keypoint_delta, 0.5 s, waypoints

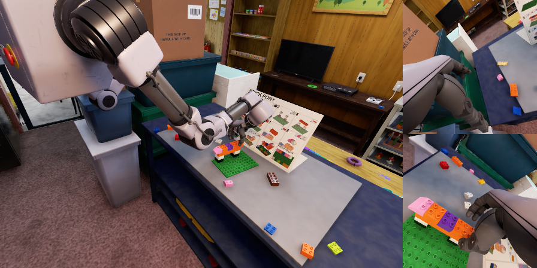R 196 529 793, 0 100 0, -49 0 87, 49, tips 15 15 124, 23 78 126, 5 79 125, -12 41 60, -27 38 55. L -260 289 1052, 0 100 0, -65 0 -76, 96, tips 15 12 123, 26 -105 124, 5 -106 125, -16 -106 122, -40 -102 103. Base. Camera 642, 3 53 84, 100 -5 0

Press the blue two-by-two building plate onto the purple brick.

R500493500505501491495501508t500494501i501507501m500502499r500499505l500500503 L500501500 B500500500
